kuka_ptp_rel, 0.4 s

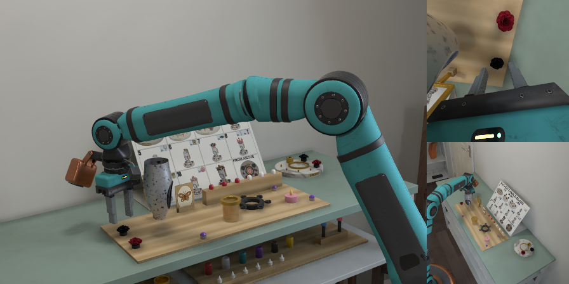R joints -48 20 84 0 76 16, 597 589 864, 0 0 -100, -53 85 0, 46. Camera -759 833 1424, 90 -34 -27, -36 -93 -4

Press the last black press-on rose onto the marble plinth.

PTP_REL {A1 0.05, A2 0.02, A3 0.02, A4 0.01, A5 -0.03, A6 0.52}
